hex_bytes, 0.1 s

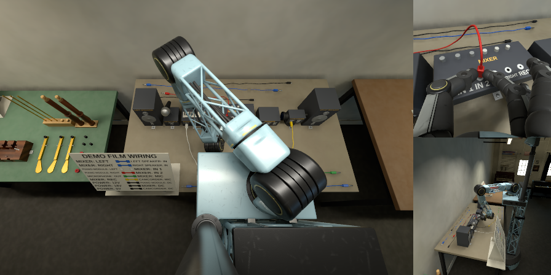R 124 1029 532, 31 49 82, 94 -3 -34, 6, tips 0 -20 175, 30 94 176, 0 10 177, -30 94 177. Base. Head 0 69. Camera 1114, 0 93 36, 100 0 0

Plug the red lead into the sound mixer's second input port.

7E27FD817800800800FFD800800800800800800800800800800800800800800800800800
